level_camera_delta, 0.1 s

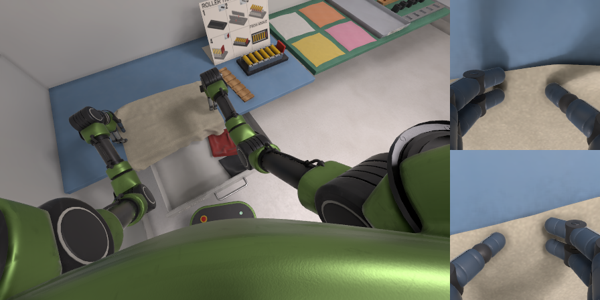R -73 726 599, 0 100 -2, 28 -2 -96, 39, tips 0 -28 145, 12 28 147, -12 27 147. L -504 726 405, 0 100 -2, -22 2 98, 39, tips 0 29 145, 12 -28 146, -12 -28 147. Base. Head -9 66. Camera 1544, 0 91 41, 100 0 0

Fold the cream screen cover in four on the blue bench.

R500502500499500500484t500510497i500492498m500492498 L500502499499500500480t500487497i500509498m500510498 B500500500
